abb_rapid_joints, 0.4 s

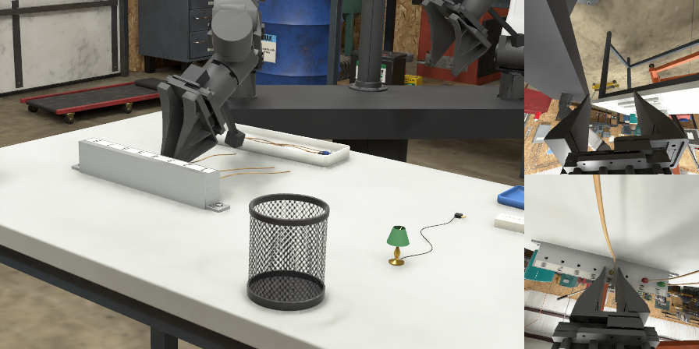R joints -8 54 58 24 124 19, 654 -462 30, 50 -63 -59, 70 70 -15, 20. L joints 37 -8 118 43 61 -32, 270 68 109, 4 -62 -78, 97 21 -13, 75. Camera 1857 -494 389, -95 13 -30, 13 99 3
T_ROB_R: MoveAbsJ [-7.6,54.1,57.8,23.7,123.7,19.0], vmax, fine, tool0;
T_ROB_R: g_MoveTo 19.7;
T_ROB_L: MoveAbsJ [36.6,-8.2,117.9,43.1,61.4,-31.5], vmax, fine, tool0;
T_ROB_L: g_MoveTo 75.0;

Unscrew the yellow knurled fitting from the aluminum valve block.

T_ROB_R: MoveAbsJ [-10.0,47.7,71.0,13.1,113.9,25.8], vmax, fine, tool0;
